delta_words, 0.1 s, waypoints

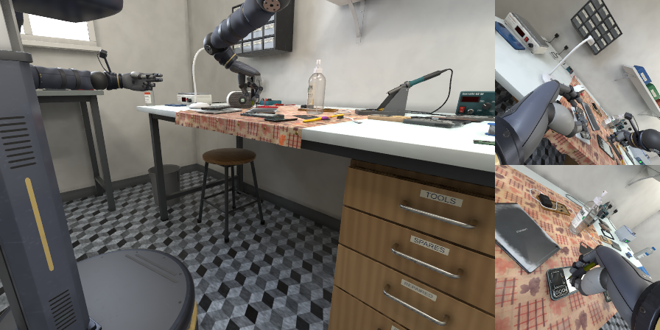R 17 31 964, 14 99 2, 99 -14 9, 2, tips 16 38 124, 25 57 126, 5 51 124, -10 43 56, -22 42 51. L -382 -48 1110, 97 0 -24, -24 0 -97, 35, tips 15 -22 124, 24 -72 125, 6 -72 125, -10 -40 66, -22 -39 59. Base. Camera 856, 0 29 96, 100 0 0

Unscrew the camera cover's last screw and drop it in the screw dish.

R right 0 cw 1 close 2t502507498i498493498m500499499r500500500l500500501 L right 0 close 1t500499500i500500500m500500500r500500500l500500499 B500500500
